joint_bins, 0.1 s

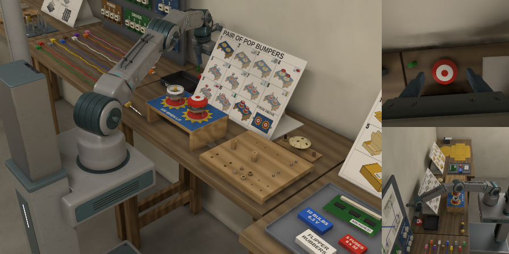R joints -19 65 12 39 -17 67 29, 757 271 34, 20 -1 -98, -1 -100 1, 87. Torso joints 510. Base. Camera -474 -1010 821, 56 63 -53, 75 -66 1

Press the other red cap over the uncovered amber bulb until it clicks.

128 129 128 128 128 127 128 201 128 128 128 128
